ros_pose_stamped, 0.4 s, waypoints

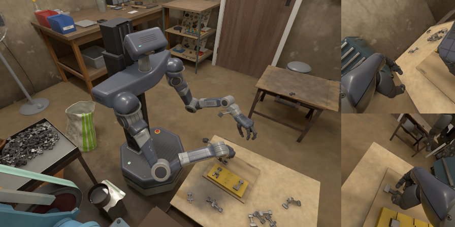R 517 44 485, 0 0 -100, 21 98 0, 11, tips 15 29 124, 15 65 125, 6 44 74, -10 41 66, -21 39 59. L 593 186 582, 39 -16 -91, -84 35 -42, 36, tips 13 -22 124, 22 -62 126, 5 -84 125, -9 -41 59, -21 -38 54. Base. Camera 601 -646 1424, -40 62 -67, 85 53 -2
right_pose: {position: {x: 0.5170, y: 0.0444, z: 0.4854}, orientation: {x: 0.108, y: 0.994, z: 0.000, w: 0.000}}
right_gripper: {position: 0.0109}
right_thumb: {thumb_x: 0.0146, thumb_y: 0.0286, thumb_z: 0.1240}
right_index: {index_x: 0.0154, index_y: 0.0650, index_z: 0.1254}
right_middle: {middle_x: 0.0061, middle_y: 0.0438, middle_z: 0.0741}
right_ring: {ring_x: -0.0096, ring_y: 0.0406, ring_z: 0.0656}
right_little: {little_x: -0.0210, little_y: 0.0394, little_z: 0.0594}
left_pose: {position: {x: 0.5928, y: 0.1858, z: 0.5825}, orientation: {x: -0.543, y: 0.812, z: -0.179, w: 0.120}}
left_gripper: {position: 0.0362}
left_thumb: {thumb_x: 0.0127, thumb_y: -0.0218, thumb_z: 0.1240}
left_index: {index_x: 0.0217, index_y: -0.0617, index_z: 0.1262}
left_middle: {middle_x: 0.0045, middle_y: -0.0841, middle_z: 0.1251}
left_ring: {ring_x: -0.0094, ring_y: -0.0409, ring_z: 0.0585}
left_little: {little_x: -0.0210, little_y: -0.0375, little_z: 0.0542}
base: {forward: 0.0000, left: 0.0000, turn_left: 0.000}

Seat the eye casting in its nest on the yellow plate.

right_pose: {position: {x: 0.5178, y: 0.0441, z: 0.4718}, orientation: {x: 0.109, y: 0.994, z: 0.001, w: 0.002}}
right_thumb: {thumb_x: 0.0145, thumb_y: 0.0285, thumb_z: 0.1239}
right_index: {index_x: 0.0153, index_y: 0.0653, index_z: 0.1255}
right_middle: {middle_x: 0.0058, middle_y: 0.0434, middle_z: 0.0745}
right_ring: {ring_x: -0.0096, ring_y: 0.0406, ring_z: 0.0657}
right_little: {little_x: -0.0207, little_y: 0.0394, little_z: 0.0593}
left_pose: {position: {x: 0.5928, y: 0.1857, z: 0.5824}, orientation: {x: -0.543, y: 0.812, z: -0.179, w: 0.120}}
left_thumb: {thumb_x: 0.0126, thumb_y: -0.0221, thumb_z: 0.1241}
left_index: {index_x: 0.0220, index_y: -0.0609, index_z: 0.1259}
left_middle: {middle_x: 0.0045, middle_y: -0.0842, middle_z: 0.1251}
left_ring: {ring_x: -0.0095, ring_y: -0.0410, ring_z: 0.0582}
left_little: {little_x: -0.0206, little_y: -0.0375, little_z: 0.0543}
